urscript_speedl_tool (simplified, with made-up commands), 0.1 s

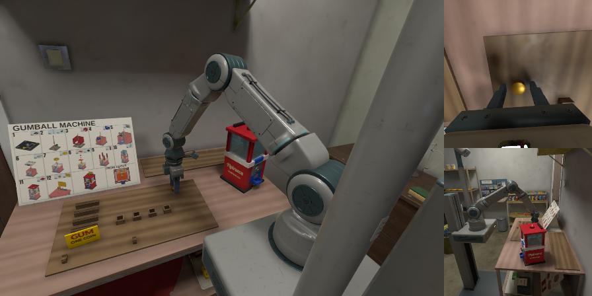R -152 586 755, 0 100 0, 45 0 -89, 50. Base. Camera 615, 4 45 89, 100 -9 0

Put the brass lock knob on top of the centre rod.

speedl(in_tool([0.000, 0.000, 0.000, 0.00, 0.00, 0.00]), a=5)
rq_move(140)
set_base([0.000, 0.000, 0.00])
